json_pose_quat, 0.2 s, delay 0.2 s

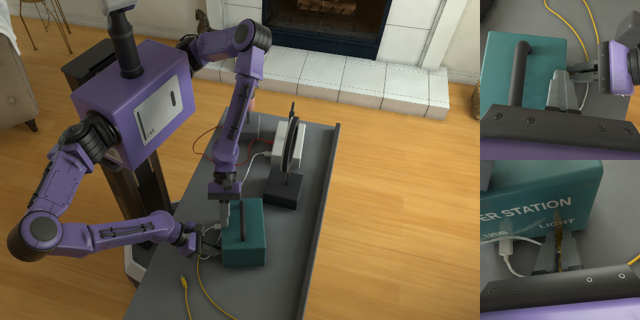R 425 -181 38, 58 39 -71, 56 -83 0, 11. L 435 -131 138, 32 -57 -76, -88 -48 -1, 0. Base. Camera 828 -625 1140, -36 55 -75, 85 53 -2
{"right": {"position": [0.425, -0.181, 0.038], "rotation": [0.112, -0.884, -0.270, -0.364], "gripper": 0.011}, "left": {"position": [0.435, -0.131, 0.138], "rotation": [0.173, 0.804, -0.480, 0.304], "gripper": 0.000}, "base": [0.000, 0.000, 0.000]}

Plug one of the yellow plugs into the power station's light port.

{"right": {"position": [0.435, -0.176, 0.039], "rotation": [0.117, -0.880, -0.270, -0.373], "gripper": 0.000}, "left": {"position": [0.435, -0.131, 0.128], "rotation": [0.174, 0.807, -0.481, 0.295]}}
